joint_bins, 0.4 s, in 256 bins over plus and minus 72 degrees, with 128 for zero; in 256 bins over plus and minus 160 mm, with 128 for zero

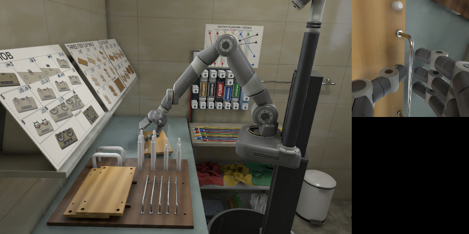R joints -7 28 -2 115 63 20 -96, 674 128 81, 46 30 -83, 69 47 55, 9, tips 0 -17 176, 30 15 178, 0 15 178, -30 16 178. Torso joints 694. Camera 68 1226 647, 34 -88 -33, -93 -37 3

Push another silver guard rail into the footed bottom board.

126 121 124 132 120 132 134 30 128 128 128 128 128 128 128 128 128 128 128 128 128
